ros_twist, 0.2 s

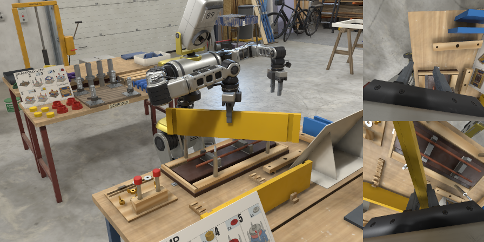R 396 -134 1077, 0 0 -100, -54 84 0, 18. L 268 400 1030, 0 -1 -100, 93 -37 0, 50. Base. Camera 1208 -1106 1604, -69 61 -39, 67 74 -5

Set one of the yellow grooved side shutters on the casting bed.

right_twist: {linear: {x: -0.071, y: 0.044, z: -0.003}, angular: {x: 0.00, y: -0.01, z: 1.03}}
right_gripper: {position: 0.000}
left_twist: {linear: {x: 0.000, y: 0.000, z: 0.000}, angular: {x: 0.00, y: 0.00, z: 0.00}}
left_gripper: {position: 0.050}
cmd_vel: {linear: {x: 0.000, y: 0.000}, angular: {z: 0.00}}
